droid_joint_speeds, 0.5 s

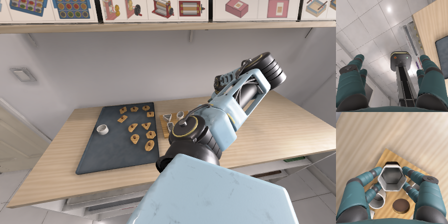R joints 55 130 -109 73 -62 46 -39, -35 -777 77, -11 -23 -97, -90 44 0, 38, tips 19 -27 130, 19 27 131, -19 27 131, -19 -28 131. L joints 120 31 -106 70 -66 98 -53, 545 190 312, 0 0 -100, 0 -100 0, 112, tips 19 66 131, 19 -66 131, -19 -66 131, -19 66 131. Torso joints 731. Base. Head -70 42. Camera 80 -81 578, 25 -70 -67, -94 -34 0

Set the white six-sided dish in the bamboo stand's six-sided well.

[0.08, -0.09, -0.13, -0.09, 0.03, -0.06, -0.03, 0.79, 0.000, 0.000, 0.000, 0.000, 0.000, 0.000, 0.000, 0.000, 0.000, 0.000, 0.000, 0.000, 0.00, 0.00, 0.00, 0.00, 0.00, 0.00, 0.00, 0.00, 0.000, 0.000, 0.000, 0.000, 0.000, 0.000, 0.000, 0.000, 0.000, 0.000, 0.000, 0.000, 0.000, 0.000, 0.000, 0.000, 0.00, 0.00]
